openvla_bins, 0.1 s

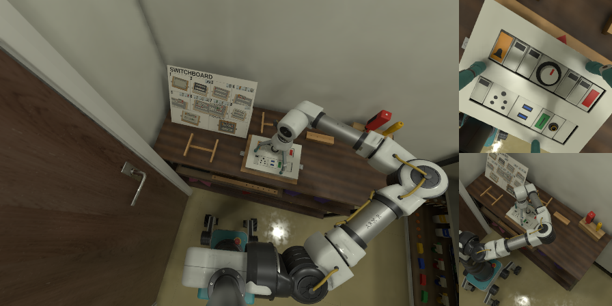R 212 9 936, 0 36 93, 97 22 -9, 166, tips 0 -89 200, 77 45 199, -78 45 199. Base. Camera 954, 0 -36 -93

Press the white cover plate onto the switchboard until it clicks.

127 128 128 128 128 128 242 128 128 128 128 128 128 128 128 128 128 128 128
